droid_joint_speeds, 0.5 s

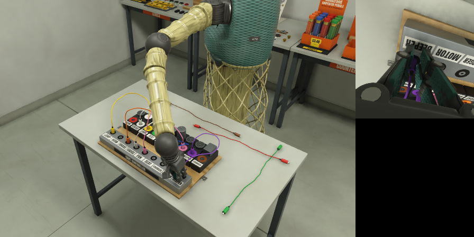R joints 92 41 54 51 129 78 46, 874 -486 81, -23 22 -95, -71 -70 1, 14. Torso joints 809. Base. Camera 1741 -566 1034, -80 7 -60, 9 100 -1

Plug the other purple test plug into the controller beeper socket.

[0.00, 0.00, 0.00, 0.00, 0.00, 0.01, 0.00, 0.74, 0.001, 0.000, 0.000, 0.000]
